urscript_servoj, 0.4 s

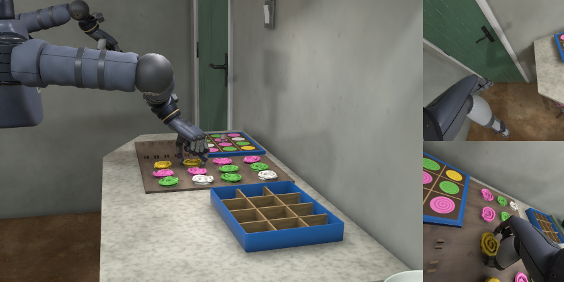R joints 85 23 -106 102 48 -91 120, 543 -91 23, 1 0 -100, 83 -56 1, 32, tips 15 13 124, 15 76 125, 6 44 66, -10 40 59, -21 39 53. L joints 67 107 -47 126 80 -79 51, 380 480 265, 0 0 -100, -88 -48 0, 96, tips 15 12 123, 21 -106 124, 4 -106 125, -13 -107 122, -28 -104 102. Torso joints 640. Base. Camera 148 -1454 436, 31 92 -24, 95 -32 0
servoj([1.4902, 0.3970, -1.8544, 1.7783, 0.8445, -1.5857, 2.0934]) # right
rq_move(169) # right
set_thumb([0.015, 0.013, 0.124]) # right
set_index([0.015, 0.076, 0.125]) # right
set_middle([0.006, 0.044, 0.066]) # right
set_ring([-0.010, 0.040, 0.059]) # right
set_little([-0.021, 0.039, 0.053]) # right
servoj([1.1743, 1.8731, -0.8206, 2.1981, 1.3893, -1.3856, 0.8947]) # left
rq_move(0) # left
set_thumb([0.015, 0.012, 0.123]) # left
set_index([0.021, -0.106, 0.124]) # left
set_middle([0.004, -0.106, 0.125]) # left
set_ring([-0.013, -0.107, 0.122]) # left
set_little([-0.028, -0.104, 0.102]) # left
set_torso([0.640])
set_base([0.000, 0.000, 0.0000])

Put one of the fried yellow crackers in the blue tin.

servoj([1.5724, 0.4724, -1.8210, 1.8518, 0.9173, -1.6043, 2.0500]) # right
rq_move(209) # right
set_thumb([0.016, 0.025, 0.123]) # right
set_index([0.017, 0.064, 0.123]) # right
set_middle([0.006, 0.045, 0.063]) # right
set_ring([-0.011, 0.042, 0.056]) # right
set_little([-0.021, 0.040, 0.052]) # right
servoj([1.1752, 1.8704, -0.8144, 2.1990, 1.3908, -1.3929, 0.8958]) # left
set_torso([0.639])
